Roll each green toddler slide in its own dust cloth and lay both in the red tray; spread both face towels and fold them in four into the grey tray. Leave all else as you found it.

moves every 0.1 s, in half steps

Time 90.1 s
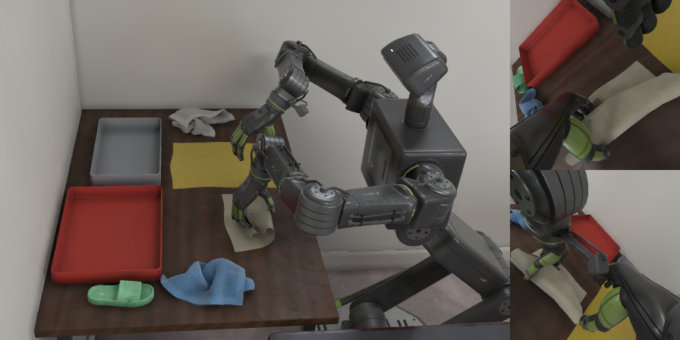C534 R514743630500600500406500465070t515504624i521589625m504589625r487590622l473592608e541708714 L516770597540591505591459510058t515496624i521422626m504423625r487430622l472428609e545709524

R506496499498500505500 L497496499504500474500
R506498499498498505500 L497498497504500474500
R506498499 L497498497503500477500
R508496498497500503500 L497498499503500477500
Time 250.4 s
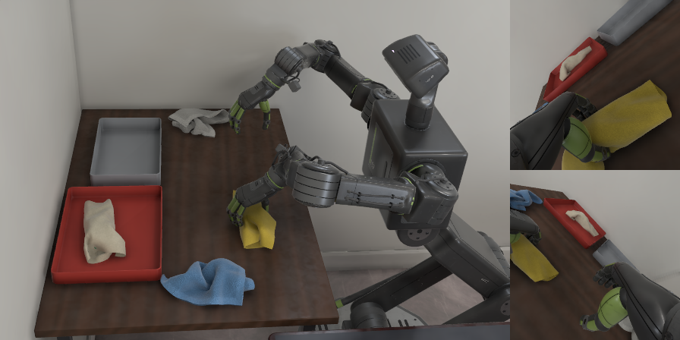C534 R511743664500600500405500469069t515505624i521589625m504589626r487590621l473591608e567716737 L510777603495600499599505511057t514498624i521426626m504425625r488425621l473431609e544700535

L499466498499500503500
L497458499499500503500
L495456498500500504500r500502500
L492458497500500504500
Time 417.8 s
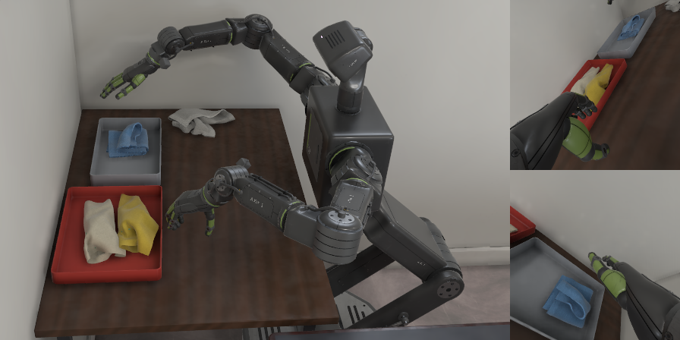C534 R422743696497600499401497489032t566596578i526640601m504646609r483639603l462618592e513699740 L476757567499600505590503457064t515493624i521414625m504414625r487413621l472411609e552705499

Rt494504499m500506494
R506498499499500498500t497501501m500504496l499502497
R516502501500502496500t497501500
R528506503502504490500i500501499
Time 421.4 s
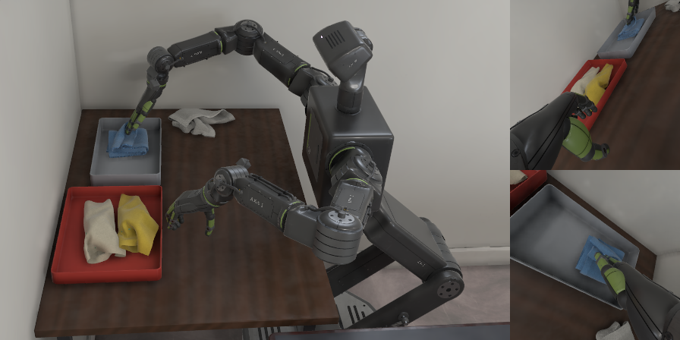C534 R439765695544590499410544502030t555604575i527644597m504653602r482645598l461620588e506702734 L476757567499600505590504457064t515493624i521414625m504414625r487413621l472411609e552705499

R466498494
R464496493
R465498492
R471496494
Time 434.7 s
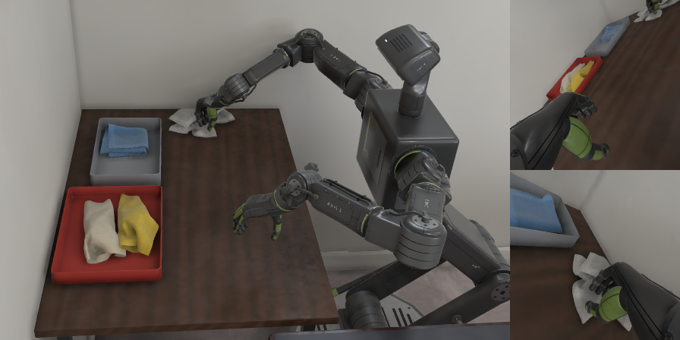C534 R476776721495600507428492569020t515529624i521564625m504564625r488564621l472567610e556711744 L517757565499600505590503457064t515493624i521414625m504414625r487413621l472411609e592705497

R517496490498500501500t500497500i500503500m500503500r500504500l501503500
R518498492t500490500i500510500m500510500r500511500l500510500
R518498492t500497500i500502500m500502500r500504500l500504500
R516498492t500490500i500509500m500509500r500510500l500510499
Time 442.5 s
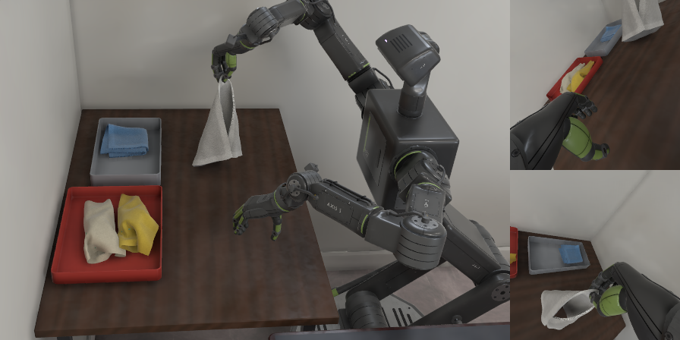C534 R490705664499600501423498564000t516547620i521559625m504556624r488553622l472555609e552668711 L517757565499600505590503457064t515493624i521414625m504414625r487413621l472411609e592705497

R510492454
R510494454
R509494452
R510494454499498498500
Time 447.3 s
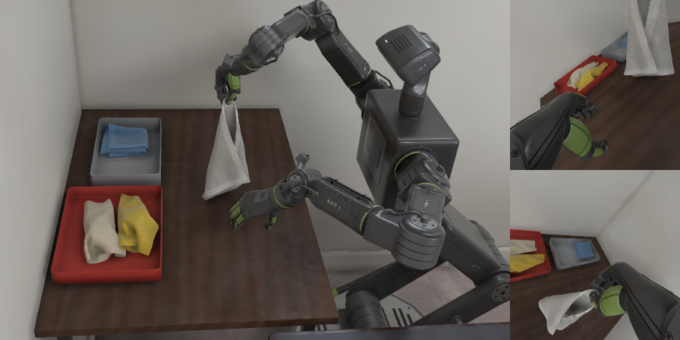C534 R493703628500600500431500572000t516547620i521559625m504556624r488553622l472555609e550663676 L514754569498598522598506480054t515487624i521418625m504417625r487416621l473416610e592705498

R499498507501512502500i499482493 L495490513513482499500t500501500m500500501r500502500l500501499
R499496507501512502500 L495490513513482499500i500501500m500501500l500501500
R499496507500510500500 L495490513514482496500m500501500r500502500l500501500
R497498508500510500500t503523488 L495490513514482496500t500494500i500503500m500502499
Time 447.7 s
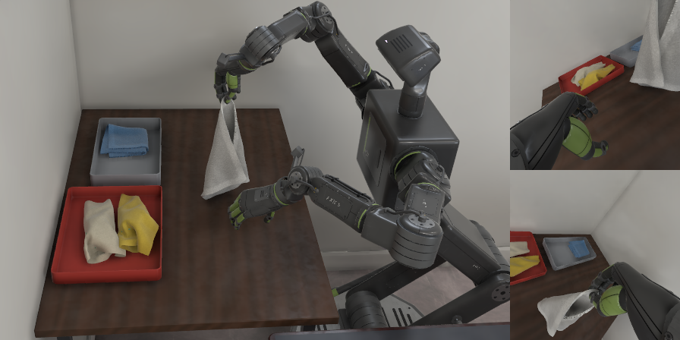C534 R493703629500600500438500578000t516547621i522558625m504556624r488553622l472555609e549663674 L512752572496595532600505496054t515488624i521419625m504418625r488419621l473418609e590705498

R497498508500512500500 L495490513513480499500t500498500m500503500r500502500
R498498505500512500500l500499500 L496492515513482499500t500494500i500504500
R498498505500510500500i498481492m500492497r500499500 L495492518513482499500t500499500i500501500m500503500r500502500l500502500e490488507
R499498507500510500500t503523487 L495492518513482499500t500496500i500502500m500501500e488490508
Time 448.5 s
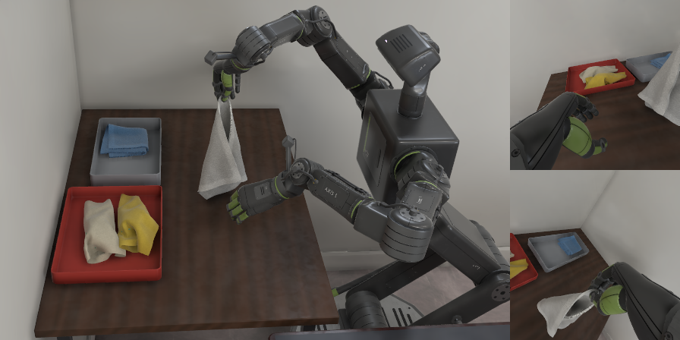C534 R491703631500600501451500587000t516549621i523559625m504556624r488552622l473554609e548665671 L509749578488587547597501523045t515483624i521423625m504422625r488422622l473420609e586703500

R498498505498512501500 L498494519512482503500m500501500l500501500
R497498508500512500500i499480492 L498496519511482506500t500495499i500503500m500502499
R497498508500514500500 L498496519510482508500t501500500i500499500m500501500r500501500l500501500
R497498508500514500500 L498496521510480508500t500495500i500502500m500502500l500501500
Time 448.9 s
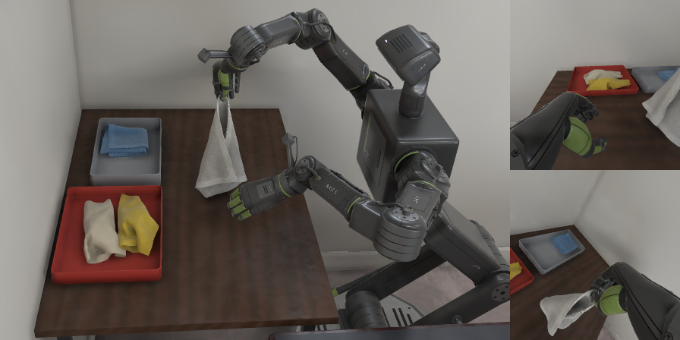C534 R490703632500600500460500592000t515549621i520559626m504555624r488552622l473554609e547666668 L508748582478582553593502536041t515481624i521425625m504424625r488423622l473421609e583703501

R495498509500514500500e502502481 L498494521510480507500t500501500i500499500m500499500r500501500l500501500
R495498509500514500500e507498477 L499496522511482506500t500496500i500503500m500501500r500501500l500501500
R497498508500514500500e507500477 L499496522512482508500t500501500i500500501r500501500l500501500
R498498510500516500500e505502478 L499496522510482508500t500496500i500502500m500502500r500501500l500501500
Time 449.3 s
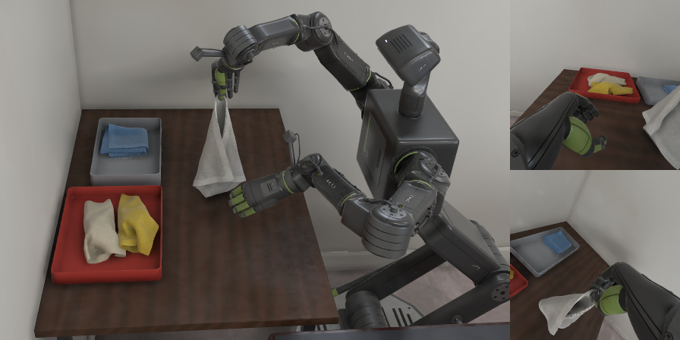C534 R488703634501600500472500596000t515549621i520559626m504555624r488552622l473554609e548666664 L507747587464575556586504551039t515479624i521425626m504425625r488425622l473423609e578704504

R495498509500514500500e505502478 L500496524510482507500t500501500i500501500m500502500r500501500l500501500
R495498509500514500500e504502476 L499496527510482507500r500501500l500501500
R497498508500514500500e506504475 L497498528510480508500t500501500m500499500r500501500l500501500
R499498507500514500500e507506472 L497500528511480506500m500501500r500501500l500501500
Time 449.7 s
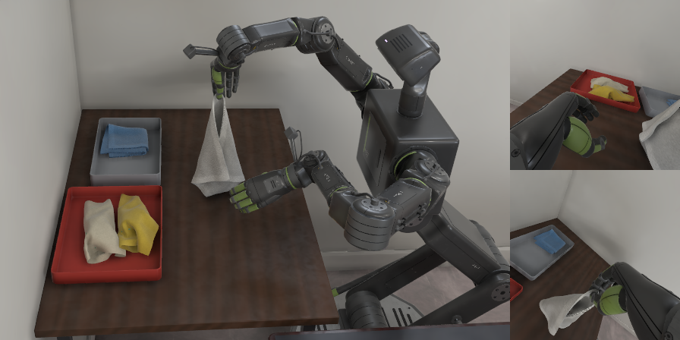C534 R487703635501600500482500598000t514549621i520559626m504556624r488552622l473554609e549667660 L506747592452568555578503563038t515479624i521427625m504426625r488426622l472424609e569704509

R499498507501514502500e507506472 L496498530511482506500i500501500m499500500r500501500l500501500
R501498506501514502500e507506477 L496496530510482508500t500496500i500503500m500502500r500501500l500501500
R502500508498512501500 L495498533510482508500t500501500i500501500m500499500r500501500l500501500e450526540
R503500505498508501500e502504490 L494500536510482507500t500496500i500503500m500502500l500501500e449542541
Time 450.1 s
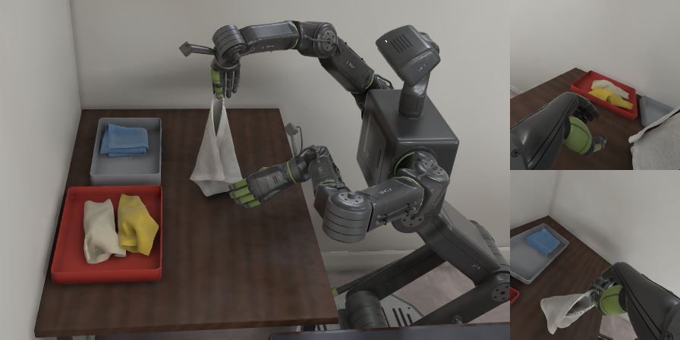C534 R487703636500600500491500600000t514549621i520559626m504556624r488552622l473554609e550668655 L504747599441560554568501573035t515478624i521429625m504427625r488427622l472425609e559706517

L494500534510482507500t500501500i500499500m500501500e451546542
L498498521i500499500
hold
hold
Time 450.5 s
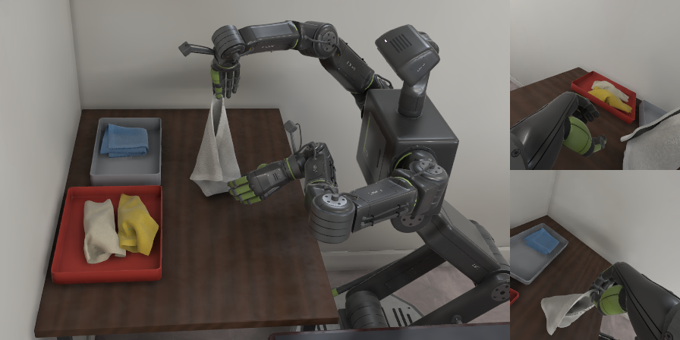C534 R487703636500600500492500600000t514549621i520559626m504556624r488552622l473554609e551667654 L503746602436557552563500577035t515478624i521428625m504428625r488427622l472425609e552712523

hold
L501498502500500500500
hold
hold
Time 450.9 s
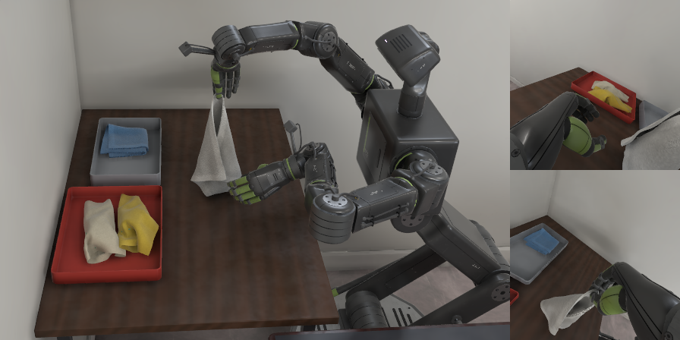C534 R487703636500600500492500600000t514549621i520559626m504556624r488552622l473554609e551667654 L503746602436557552563500577035t515478624i521428625m504428625r488427622l472425609e552712523

hold
hold
hold
hold
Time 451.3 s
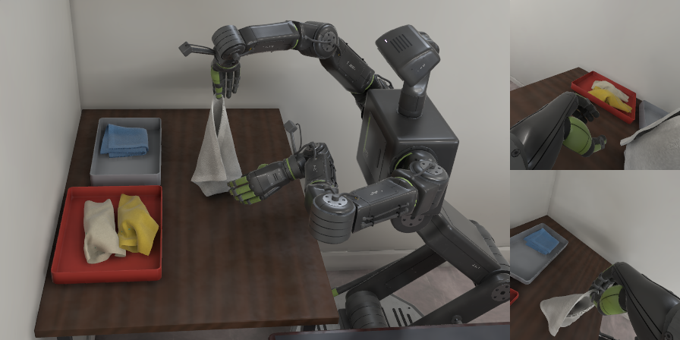C534 R487703636500600500492500600000t514549621i520559626m504556624r488552622l473554609e551667654 L503746602436557552563500577035t515478624i521428625m504428625r488427622l472425609e552712523

hold
hold
hold
hold
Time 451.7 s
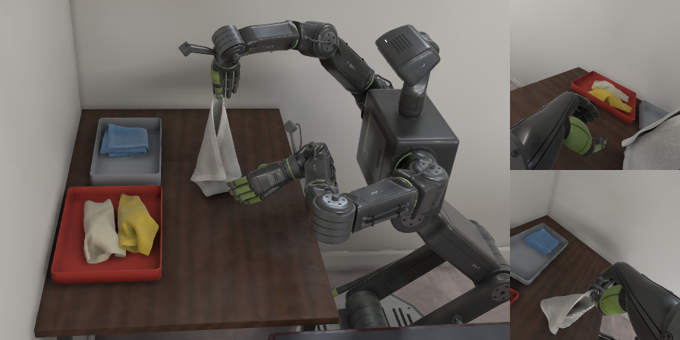C534 R487703636500600500492500600000t514549621i520559626m504556624r488552622l473554609e551667654 L503746602437557552563500577035t515478624i521428625m504428625r488427622l472425609e552712523

hold
hold
hold
hold
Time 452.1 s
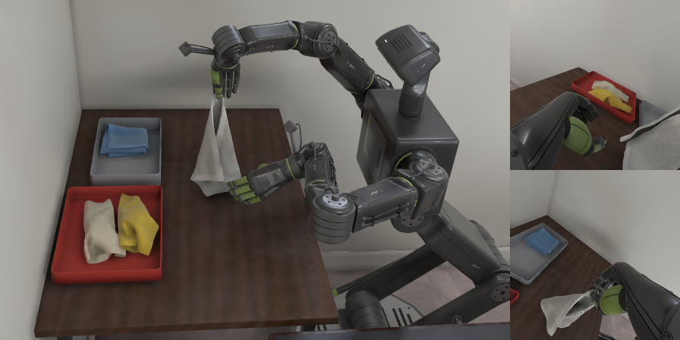C534 R487703636500600500492500600000t514549621i520559626m504556624r488552622l473554609e551667654 L503746602436557552563500577035t515478624i521428625m504428625r488427622l472425609e552712523

L497502512499500503500i500501500r500501500l500501500
L490508522t500495500i500503500m500501500r500503500l500503500e482522519
L486514531498500505500t500498500m500502500l500502500e476540529
L482516537499500507500t500493499i500504499r500503500l500503500e474548534
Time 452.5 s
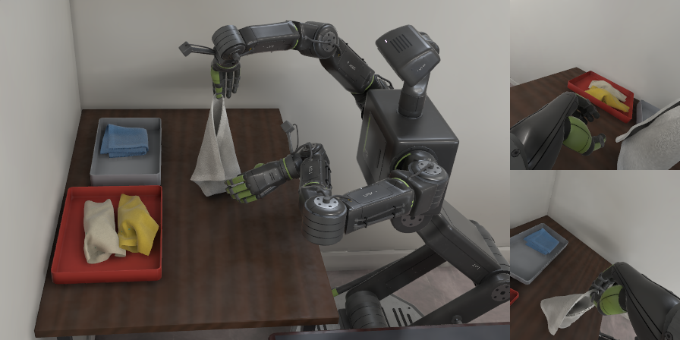C534 R487703636500600500492500600000t514549621i520559626m504556624r488552622l473554609e551668654 L500749607435556552563503577030t515475624i521431625m504429625r488430621l472428609e549717527

L480516538499500507500t500499500i500502500m500503500e474548534
L481514535497500508500t500494499i500504500m500501500r500502500l500502500e480548533
L481514531t500501500i500501500m500502500e486548526
L482514528500502504500t500494499i500503499e491544524
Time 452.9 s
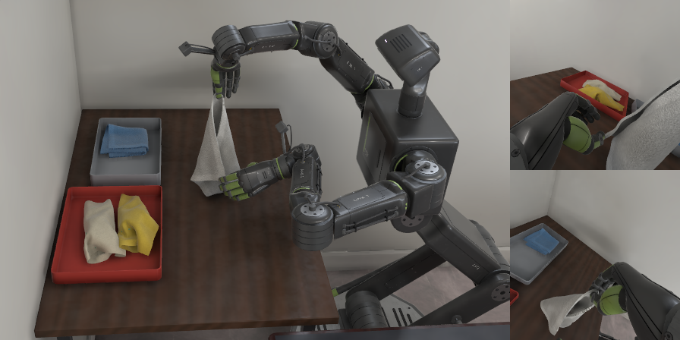C534 R487703636500600500492500600000t514549621i520559626m504556624r488552622l473554609e551667654 L495752614433553551563506577024t515472624i521434625m504432625r488432621l472430609e545727534

L480512524t500502501i500499500e495544522
L481510522t500503501e497544521
L481510520t500503501m500501500e498542521
L480510518e499538518
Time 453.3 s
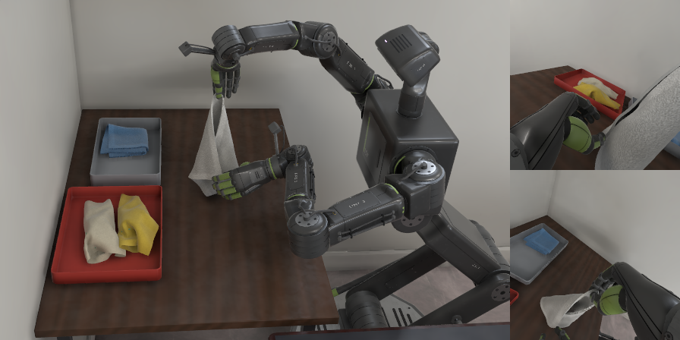C534 R487703636500600500492500600000t514549621i520559626m504556624r488552622l473554609e551667654 L491755618432553551564506577025t515473624i521433625m504433625r488432621l472430609e544736538

L481510515e499526516
L482510513
L486506508
L492502506
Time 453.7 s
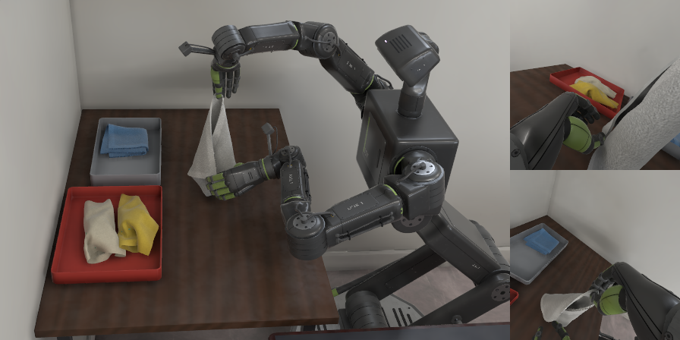C534 R487703636500600500492500600000t514549621i520559626m504556624r488552622l473554609e551668654 L487757621432553551564506577025t515473624i521433625m504433625r488432621l472430609e543740541

L497500503
hold
hold
hold
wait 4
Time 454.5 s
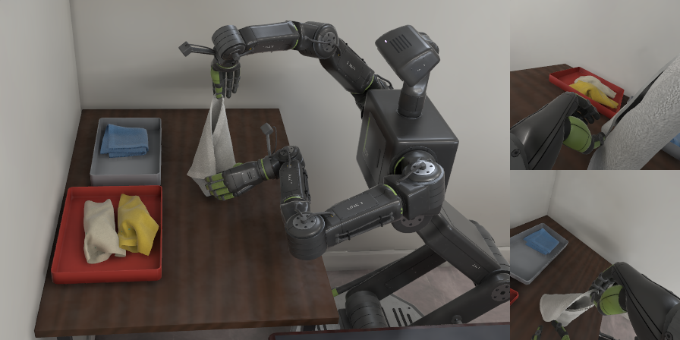C534 R487703636500600500492500600000t514549621i520559626m504556624r488552622l473554609e551668654 L486758621432553552564506577025t515473624i521433625m504433625r488432621l472430609e543740541

L507494497
L512490492
L517484488
L522482486
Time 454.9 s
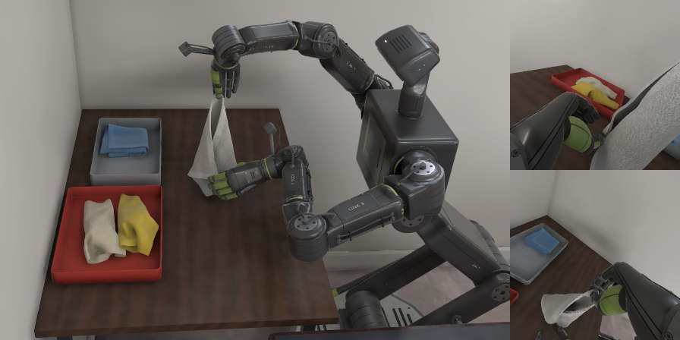C534 R487703636500600500492500600000t514549621i520559626m504556624r488552622l473554609e551668654 L489755619432553551564506577025t515473624i521433625m504433625r488432621l472430609e544740540

L525480487
L525482488
L527482492e502486490
L526482495
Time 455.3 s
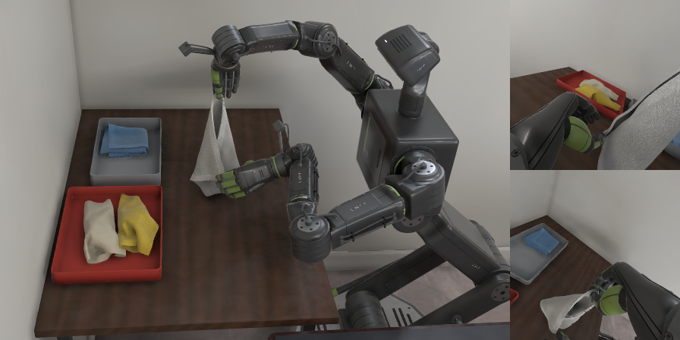C534 R487703636500600500492500600000t514549621i520559626m504556624r488552622l473554609e551667654 L494752616432552551564507577025t515473624i521433625m504433625r488432621l472430609e545738537

L522486496
L517490499
hold
L503496503
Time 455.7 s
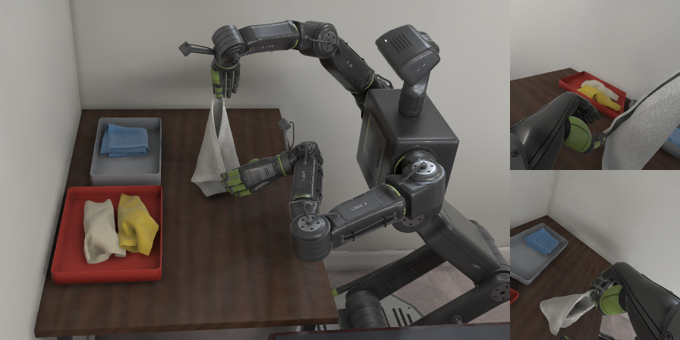C534 R487703636500600500492500600000t514549621i520559626m504556624r488552622l473554609e551667654 L497750616432553552564506577025t515473624i521433625m504433625r488432621l472430609e545737536

L503498501
hold
hold
hold
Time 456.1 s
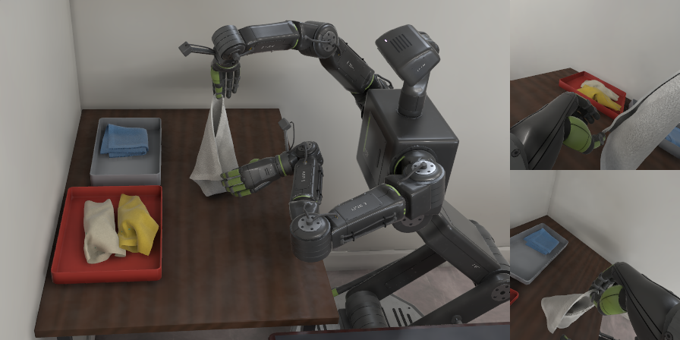C534 R487703636500600500492500600000t514549621i520559626m504556624r488552622l473554609e551667654 L497750616432553552564506577025t515473624i521433625m504433625r488432621l472430609e545737536

hold
hold
hold
L498498505
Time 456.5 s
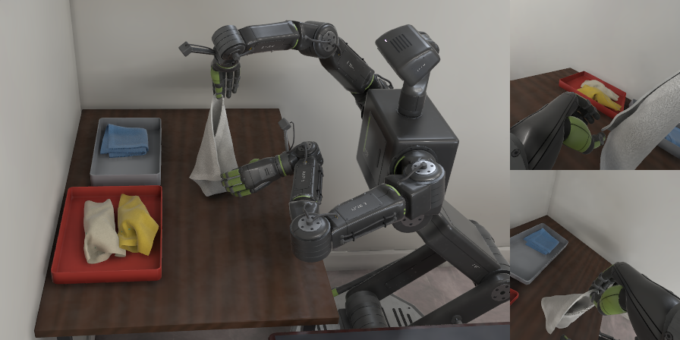C534 R487703636500600500492500600000t514549621i520559626m504556624r488552622l473554609e551667654 L497750616432553551564506577025t515473624i521433625m504433625r488432621l472430609e545737536

L493498510
L488498512
L485498516t500501500
L485500516
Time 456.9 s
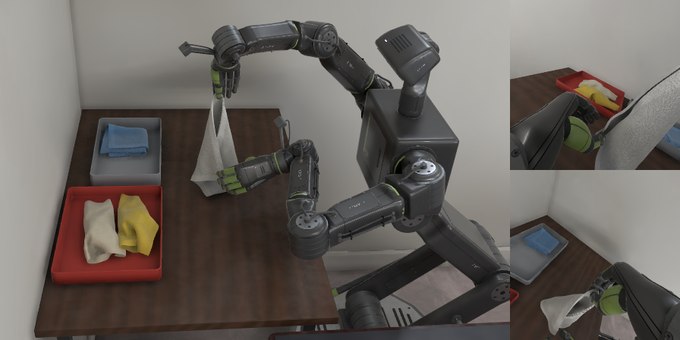C534 R487703636500600500492500600000t514549621i520559626m504556624r488552622l473554609e551667654 L494750618432553552564506577025t515473624i521433625m504433625r488432621l472430609e544737538

L485502516
L484504514
L486506513
L486510513
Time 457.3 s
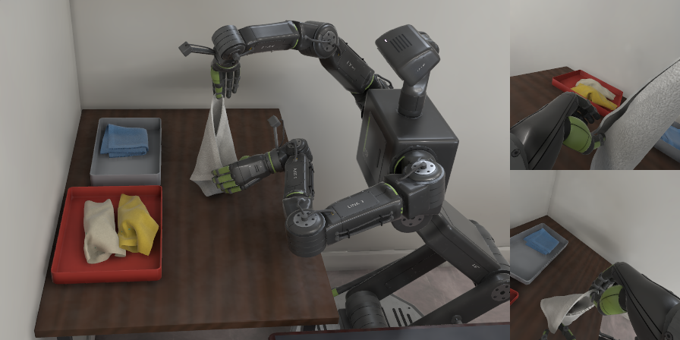C534 R487703636500600500492500600000t514549621i520559626m504556624r488552622l473554609e551667654 L490752621432553552564506577026t515474624i521433625m504433625r488432621l472430609e543738541

L486512513e495498509
L484510509e496498511
L485508507
L489506505
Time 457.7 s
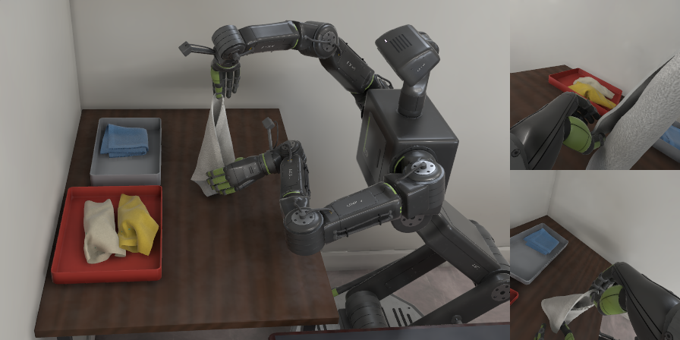C534 R487703636500600500492500600000t514549621i520559626m504556624r488552622l473554609e551667654 L487755623432553551564506577026t515474624i521433625m504433625r488432621l472430609e542739543

L491504504
hold
hold
hold
hold
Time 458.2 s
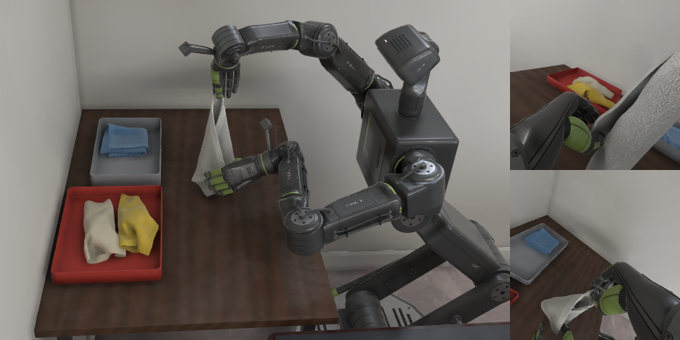C534 R487703636500600500492500600000t514549621i520559626m504556624r488552622l473554609e551667654 L486755623432553552564506577026t515474624i521433625m504433625r488432621l472430609e542739544

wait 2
Lt500499500r500502500l500503500
Lt500495499i500502500m500501500r500506500l500506500
Lt500496500i500503500m500503500r500503500l500503500
Lt500492498i500504499m500502499r500504500l501504500
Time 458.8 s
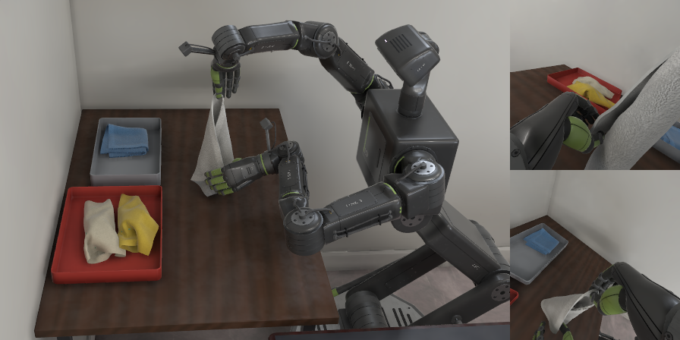C534 R487703636500600500492500600000t514549621i520559626m504556624r488552622l473554609e551667654 L486755623432553552564506577020t515470624i521435625m504435625r488436621l472434609e542739543

Lt500499500i500502500m500502500r500499500l501500500
Lt500494498i500504499r500504500l500504500
Lt500503501i500500501r500499500l500499500
Lt500496500i500502500m500501500r500503500l500503500
Lt500501501m500503500r499500500l501500500
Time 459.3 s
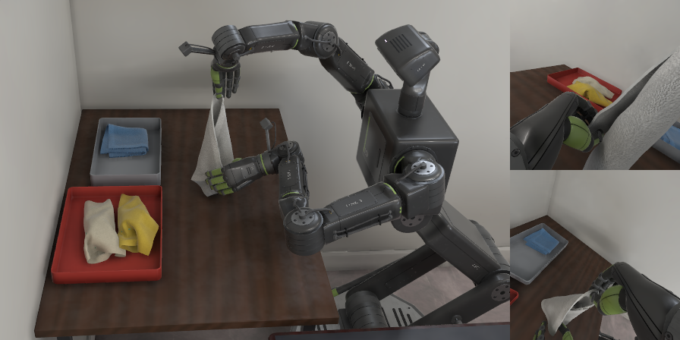C534 R487703636500600500492500600000t514549621i520559626m504556624r488552622l473554609e551667654 L486755623432553551564506577014t515466624i521438625m504437625r488439622l472437609e542739543

Lt500496499i500503499m500502500r500504500l500504500
Lt500499500i500502500m500503500r500502500l500502500
Lt500497500i500501500m500501500r500503500l500503500
Lt501486496i500506498m500503499r500502500
